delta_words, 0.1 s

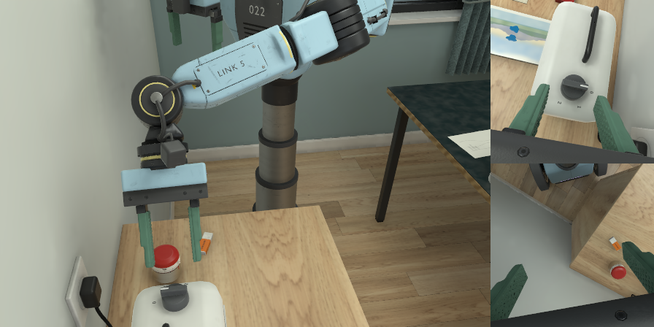R -113 315 901, 0 100 0, 79 0 -61, 110. L -106 430 394, 9 79 -61, -99 1 -14, 52. Camera 713, -1 58 82, 100 2 0

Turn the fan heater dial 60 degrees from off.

R right 0 L down 8 near 8
